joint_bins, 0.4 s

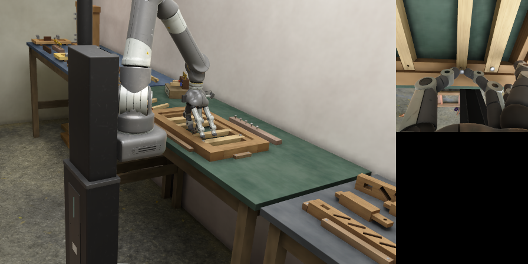R joints -60 14 -44 132 0 45 88, 416 116 966, 0 -4 -100, -2 -100 4, 9, tips 0 -18 176, 30 115 164, 0 15 178, -30 115 164. Torso joints 772. Base. Camera -623 -1294 1584, 57 75 -34, 81 -58 9

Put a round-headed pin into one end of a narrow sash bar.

131 132 131 129 135 123 125 0 128 138 124 128 120 133 128 114 121 128 120 134 128 128 128 128
